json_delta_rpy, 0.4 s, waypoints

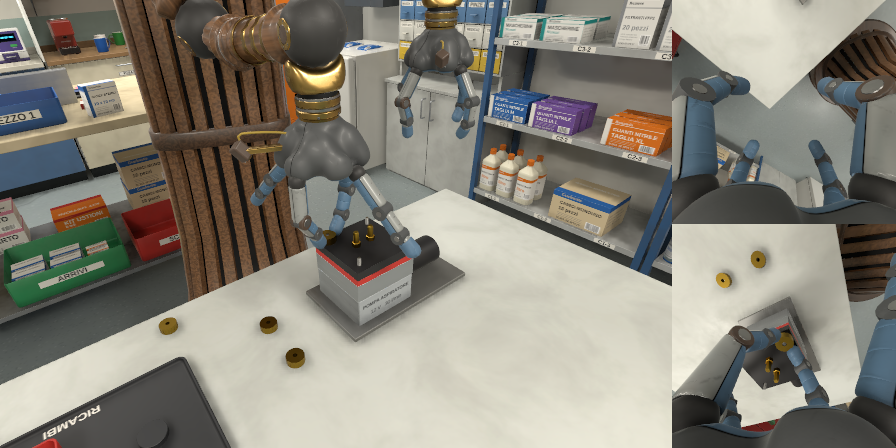R 514 178 136, 0 0 -100, -69 73 0, 21, tips 0 -20 181, 146 0 157, -1 21 181, -143 0 160. L 258 461 199, 0 0 -100, 40 -92 0, 126, tips 0 73 179, 73 0 179, 0 -73 179, -73 0 178. Camera 1040 97 472, -84 15 -52, 21 98 -5

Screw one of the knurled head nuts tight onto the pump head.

{"right": {"position": {"x": -0.3, "y": 0.2, "z": -1.5}, "rotation": {"roll": -0.1, "pitch": 0.1, "yaw": -35.1}, "grip": 0.02, "thumb": {"thumb_x": 0.0, "thumb_y": 18.4, "thumb_z": -14.5}, "index": {"index_x": -10.6, "index_y": 0.0, "index_z": 8.3}, "middle": {"middle_x": 0.2, "middle_y": -28.2, "middle_z": -21.4}, "ring": {"ring_x": 8.7, "ring_y": 0.3, "ring_z": 7.1}}, "left": {"position": {"x": -0.4, "y": 0.2, "z": -0.1}, "thumb": {"thumb_x": 0.0, "thumb_y": 0.5, "thumb_z": 0.0}, "index": {"index_x": 0.3, "index_y": -0.1, "index_z": 0.0}, "middle": {"middle_x": 0.0, "middle_y": 0.0, "middle_z": 0.1}, "ring": {"ring_x": -0.4, "ring_y": 0.0, "ring_z": 0.0}}}
